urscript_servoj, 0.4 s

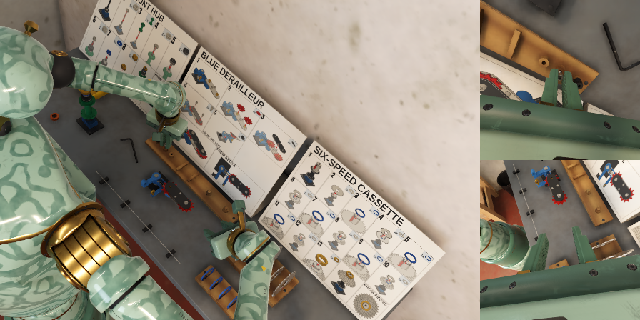R joints 21 71 -40 116 -94 57 -72, 368 -236 170, 15 69 -71, 98 -21 1, 38. L joints 58 17 -75 66 87 -96 95, 502 117 46, 0 1 -100, -31 95 1, 9. Torso joints 456. Base. Camera -140 -610 1314, 49 34 -80, 71 -69 14
servoj([0.3651, 1.2353, -0.7015, 2.0194, -1.6458, 0.9990, -1.2629]) # right
rq_move(166) # right
servoj([1.0179, 0.2960, -1.3167, 1.1547, 1.5261, -1.6836, 1.6571]) # left
rq_move(235) # left
set_torso([0.456])
set_base([0.000, 0.000, 0.0000])

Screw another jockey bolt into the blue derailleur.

servoj([0.3644, 1.2359, -0.7012, 2.0192, -1.6448, 0.9986, -1.2638]) # right
servoj([1.0754, 0.3040, -1.3370, 1.3444, 1.6341, -1.8388, 1.8883]) # left
rq_move(255) # left
